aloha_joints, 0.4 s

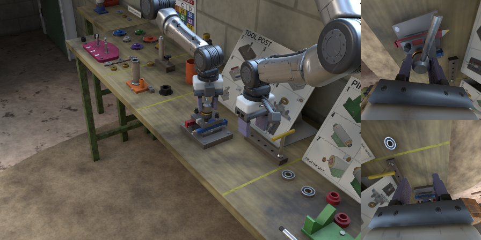R joints -29 54 -65 121 -9 -63 -6, -22 -248 179, 0 0 -100, -100 8 0, 51. L joints -3 17 -91 97 -3 -80 -28, 10 1 120, 0 0 -100, 87 -49 0, 39. Torso joints 710. Base. Camera -717 -904 818, 47 69 -55, 82 -57 -1
[-0.055, 0.302, -1.584, 1.694, -0.059, -1.391, -0.485, 0.41, -0.504, 0.937, -1.136, 2.113, -0.159, -1.102, -0.105, 0.54, 0.710, 0.000, 0.000, 0.000]

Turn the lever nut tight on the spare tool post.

[-0.055, 0.305, -1.584, 1.709, -0.059, -1.403, -0.485, 0.09, -0.504, 0.937, -1.136, 2.113, -0.159, -1.102, -0.105, 0.54, 0.710, 0.000, 0.000, 0.000]
